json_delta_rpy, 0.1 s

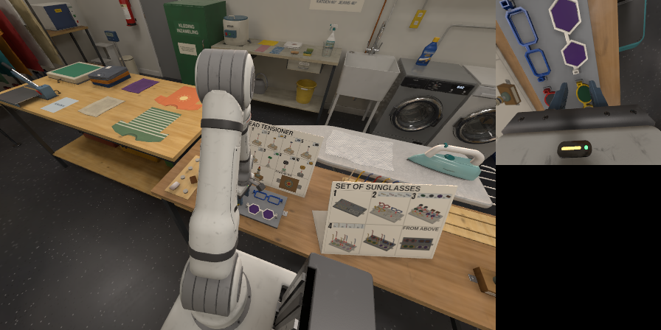R 145 -372 919, 0 0 -100, 18 98 0, 40. Base. Head -69 46. Camera -48 76 1633, 25 -65 -72, -93 -36 0

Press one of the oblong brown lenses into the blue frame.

{"arm": {"position": {"x": 23.4, "y": -3.4, "z": 0.0}, "rotation": {"roll": 0.1, "pitch": -0.1, "yaw": -2.8}}}
